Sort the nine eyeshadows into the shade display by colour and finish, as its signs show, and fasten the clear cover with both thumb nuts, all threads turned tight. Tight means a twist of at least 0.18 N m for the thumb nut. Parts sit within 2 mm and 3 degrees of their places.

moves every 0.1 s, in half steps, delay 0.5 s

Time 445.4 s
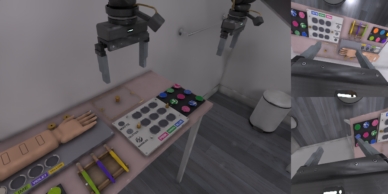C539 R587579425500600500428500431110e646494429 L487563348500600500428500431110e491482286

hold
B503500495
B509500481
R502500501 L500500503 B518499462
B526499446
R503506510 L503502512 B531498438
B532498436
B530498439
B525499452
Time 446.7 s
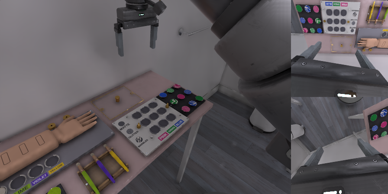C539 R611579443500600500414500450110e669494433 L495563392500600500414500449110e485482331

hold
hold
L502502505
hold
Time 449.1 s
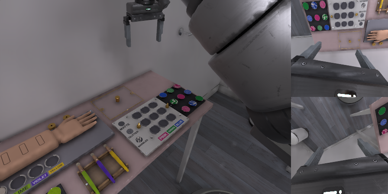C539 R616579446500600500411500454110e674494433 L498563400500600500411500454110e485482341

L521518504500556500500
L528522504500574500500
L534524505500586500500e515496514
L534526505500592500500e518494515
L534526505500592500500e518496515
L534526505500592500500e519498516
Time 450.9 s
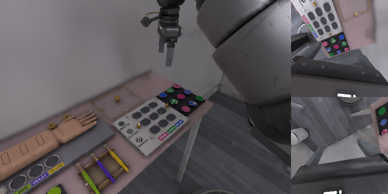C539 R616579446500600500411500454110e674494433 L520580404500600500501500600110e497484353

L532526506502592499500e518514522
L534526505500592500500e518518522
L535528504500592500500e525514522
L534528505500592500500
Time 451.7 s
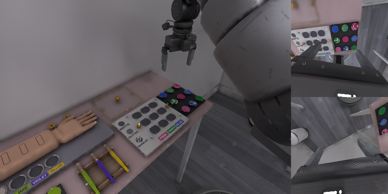C539 R616579446500600500411500454110e674494433 L534591406500600500596500527110e505489362

L523518503500564500500e510518513
L517512501500544500500e506516510
L507506500500522500500
hold
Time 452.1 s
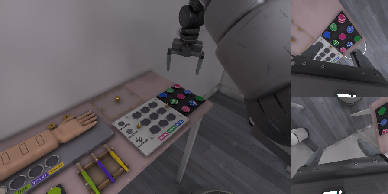C539 R616579446500600500411500454110e674494433 L541597408500600500593500464110e511492366

hold
hold
L500508488500500500460
L501518474500502500460
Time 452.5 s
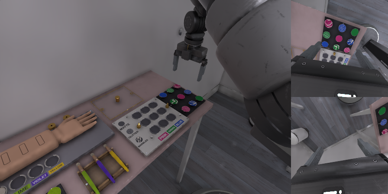C539 R616579446500600500411500454110e674494433 L545600408500600500571500429110e513494368

L500532453500502500460
L499542440500500500460
L498552431500500500460
L497556429499502498468
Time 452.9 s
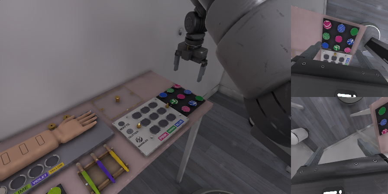C539 R616579446500600500411500454110e674494433 L545600408500600500570500429110e512495368

L498560436
L498558450e473556505
L499548471e481554507
L501536486e490540506
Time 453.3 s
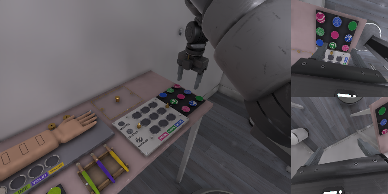C539 R616579446500600500411500454110e674494433 L545608397500600500570500428060e508499368

L501518497e498518504
hold
hold
hold
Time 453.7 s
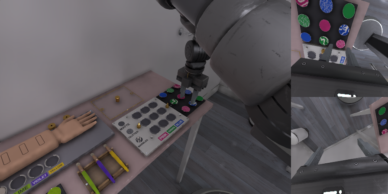C539 R616579446500600500411500454110e674494433 L545620386500600500569499428042e503509369

L499508498
L500518500e495528503
L500526500e493540504
L500528500e489540502
L500524500e494530501
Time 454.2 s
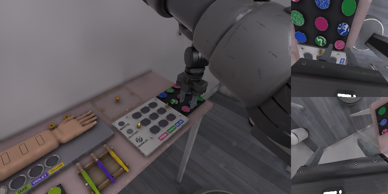C539 R616579446500600500411500454110e674494433 L545622386500600500569499428042e502511369

L500518500501502502500
L500508500
hold
hold
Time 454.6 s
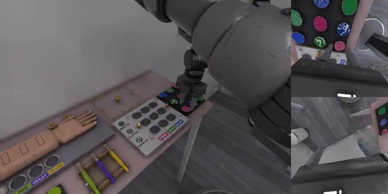C539 R616579446500600500411500454110e674494433 L545626386500600499569499428042e501517370

hold
L500500500500500500490
hold
hold
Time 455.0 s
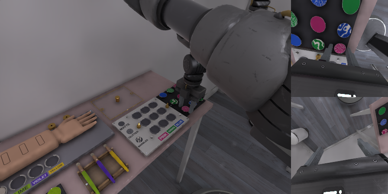C539 R616579446500600500411500454110e674494433 L545629386500600500568500427042e501520370

hold
L499498498
L496480498
L484462493
L456454482
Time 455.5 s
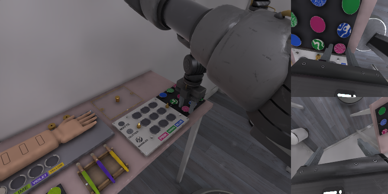C539 R616579446500600500411500454110e674494433 L545629386500600500568500427036e501520370

L428460466
L407476458e410486433
L395490454e397506419
L392500453499500498500e402516412
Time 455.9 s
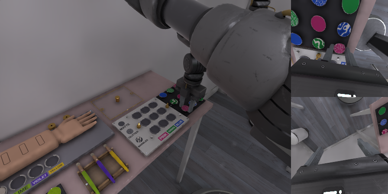C539 R616579446500600500411500454110e674494433 L544626386500600500568500427035e500517369

L392502453e407522404
L399506456e420524406
L407512458e432532410
L436524471e456540438
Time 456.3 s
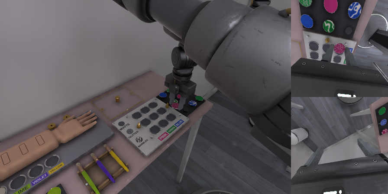C539 R616579446500600500411500454110e674494433 L527620378500600500568500427035e483514356

L464528482
L485520495
L496506500
hold
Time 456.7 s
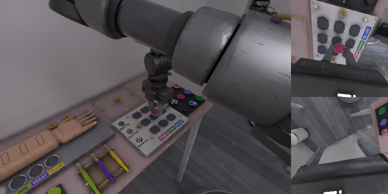C539 R616579446500600500411500454110e674494433 L506621369501600500568500427035e466518337

hold
hold
L501510497500498500500
L502518496500496500500
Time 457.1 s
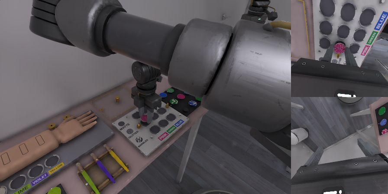C539 R616579446500600500411500454110e674494433 L501625367500600500568500427035e463523332

L502522496
L502518499
L500510500
hold
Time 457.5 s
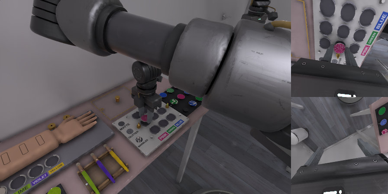C539 R616579446500600500411500454110e674494433 L501626367500600500569500427035e463523333

hold
L500502500500498500507
hold
hold
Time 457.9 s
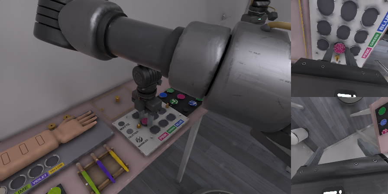C539 R616579446500600500411500454110e674494433 L502629366500600500570500428035e463526333

hold
L501490502
L505472504
L520456518
L543454540
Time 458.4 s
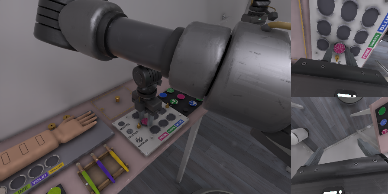C539 R616579446500600500411500454110e674494433 L502629366500600500570500429042e463526333

L561464562
L572482573
L579494576
L579500576e573498582
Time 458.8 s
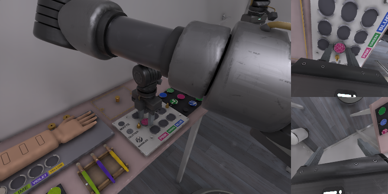C539 R616579446500600500411500454110e674494433 L502626367500600500570500429042e464523334

L577502573
L573506570
L559514555
L537522538
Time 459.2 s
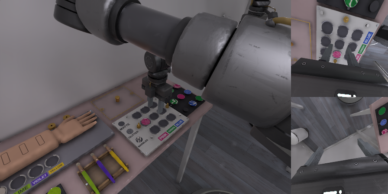C539 R616579446500600500411500454110e674494433 L515620379500600500570500429042e475521349

L518520517
L506512506
hold
hold
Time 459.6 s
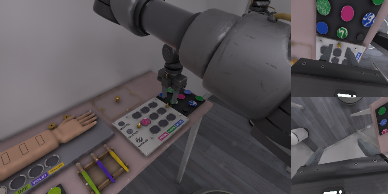C539 R616579446500600500411500454110e674494433 L530621394500600500570500429042e489522363

hold
L500510500
L499522498
L499526498
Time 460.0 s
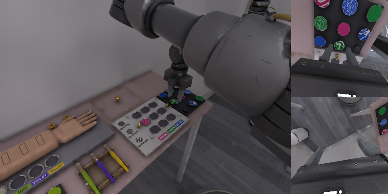C539 R616579446500600500411500454110e674494433 L534624398500600500570500429042e492525365

L500522500
hold
L502504499
hold
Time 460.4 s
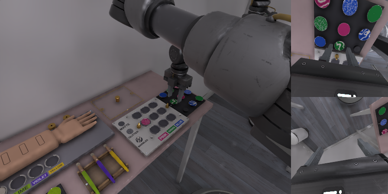C539 R616579446500600500411500454110e674494433 L534626398500600500570500429042e492526365

hold
hold
L500500500500500500490
hold
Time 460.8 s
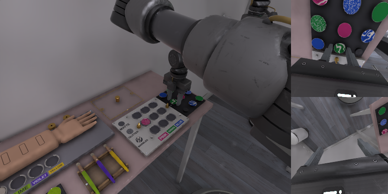C539 R616579446500600500411500454110e674494433 L534629398500600500570500429042e492528366

hold
hold
L499490498
L496470493
L488458472
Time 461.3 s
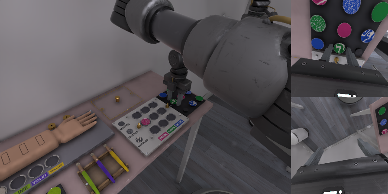C539 R616579446500600500411500454110e674494433 L534629398500600500570500429036e492528366

L475456443
L463468415
L455482403
L453500400e440492440
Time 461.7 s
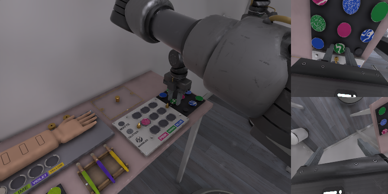C539 R616579446500600500411500454110e674494433 L533627397500600500570500429035e492527365

L454510401
L466518420
L478526448
L490524476
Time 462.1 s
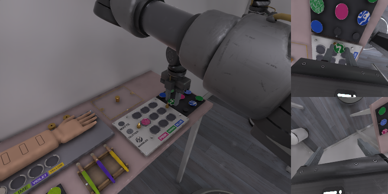C539 R616579446500600500411500454110e674494433 L527620382500600500570500429035e481521355

L498514492
L500504500
hold
hold
